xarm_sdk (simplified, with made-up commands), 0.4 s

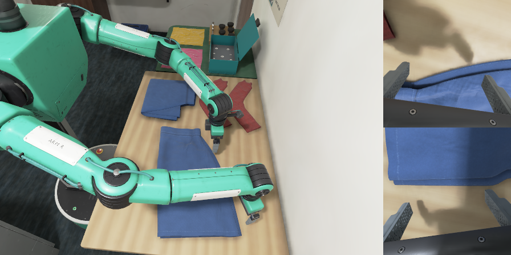R 805 -298 49, 0 0 -100, -39 92 0, 109. L 698 -20 57, 1 -1 -100, 10 -100 1, 109. Base. Camera 630 -578 804, -4 63 -77, 100 9 3
right.set_servo_cartesian([804.8, -298.0, 49.5, 180.0, 0.0, -156.9])
right.set_gripper_position(843)
left.set_servo_cartesian([698.5, -20.4, 56.8, 179.6, -0.3, 5.6])
left.set_gripper_position(841)
base.move(0.0, 0.0, 0.0)

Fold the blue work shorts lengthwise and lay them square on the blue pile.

right.set_servo_cartesian([797.4, -285.1, 61.0, 179.9, -0.1, -159.0])
right.set_gripper_position(783)
left.set_servo_cartesian([678.2, -41.2, 69.9, 180.1, -0.3, 5.6])
left.set_gripper_position(787)
base.move(-0.2, 0.1, 0.0)
